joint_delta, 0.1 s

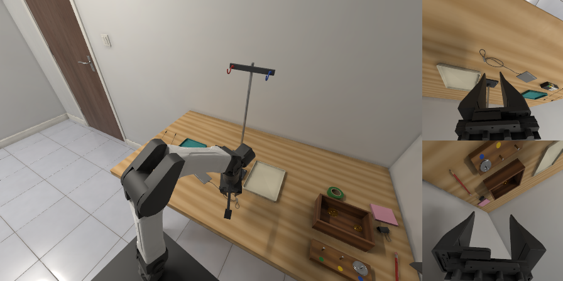R joints -11 -12 124 21 68 23, 421 -288 999, 74 24 -63, 17 83 53, 75. L joints 12 9 112 39 103 41, 412 238 902, 37 15 -92, -51 86 -6, 30. Camera 23 51 1518, 63 46 -62, 59 -81 0

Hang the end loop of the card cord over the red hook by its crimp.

L514591407550511501500
